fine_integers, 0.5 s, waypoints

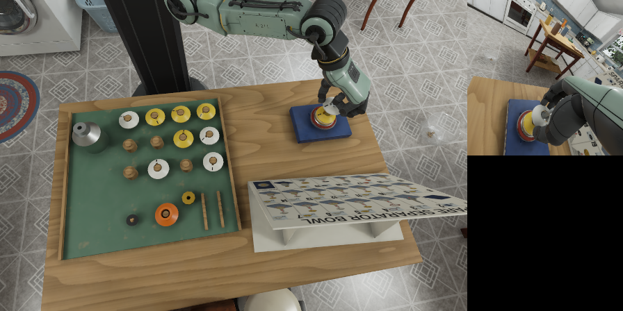R 495 542 122, 0 0 -100, 57 82 0, 49, tips 21 22 149, 31 90 149, 8 90 150, -13 51 67. Base. Camera 821 173 707, -34 11 -94, 15 99 6
49511,54209,12234,9291,30003,60,4873,2054,2213,14861,3067,8973,14938,778,9020,14958,-1334,5134,6708,0,0,0

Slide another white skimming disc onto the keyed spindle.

49516,54230,11641,9413,29970,52,3368,2157,3723,14633,2985,8291,14834,768,8367,14793,-1331,5137,6701,-1,0,1
